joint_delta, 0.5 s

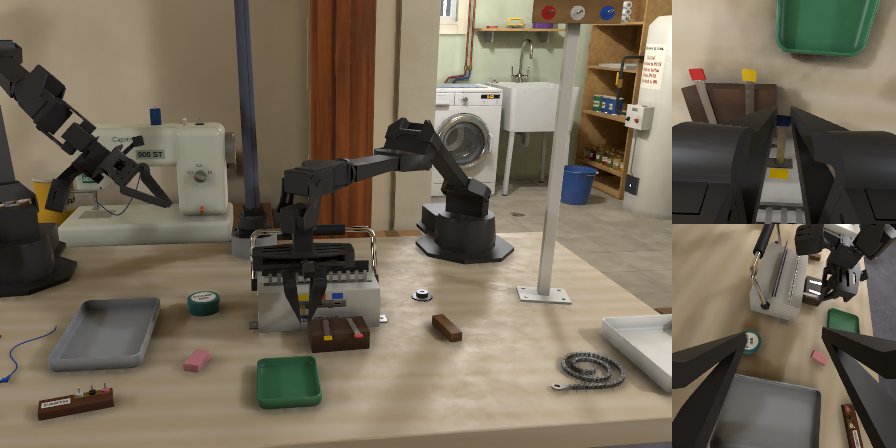R joints 32 -9 116 48 51 83, 331 -165 211, 8 73 -68, 95 14 27, 66. L joints 48 55 33 -2 91 -137, 456 41 59, 3 0 -100, -7 -100 0, 11. Camera 1313 -89 470, -94 19 -30, 20 98 1

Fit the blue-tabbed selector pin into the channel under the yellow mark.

L503495524511496504490
